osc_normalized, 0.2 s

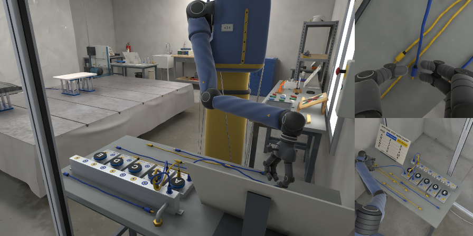R 790 163 36, 18 -16 -97, -95 -30 -12, 24, tips 0 -24 159, 15 22 160, -15 22 160. Base. Camera 1641 -108 605, -93 -15 -34, -16 99 0

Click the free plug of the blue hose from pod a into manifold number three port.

[0.004, -0.009, -0.098, -0.002, 0.000, -0.012, 0.68, 0.000, 0.000, 0.000, 0.000, 0.000, 0.000, 0.000, 0.000, 0.000, 0.000, 0.000, 0.000]
